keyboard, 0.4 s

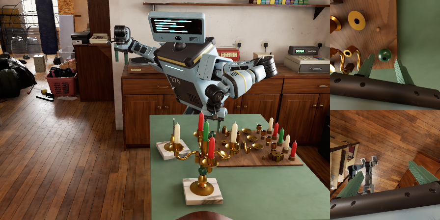R -296 468 2028, 0 100 0, -63 0 78, 110. L 247 650 1345, 6 98 20, -96 0 30, 49. Base. Camera 702, 0 38 93, 100 -1 0

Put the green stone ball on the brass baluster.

L> d2 f25 w1
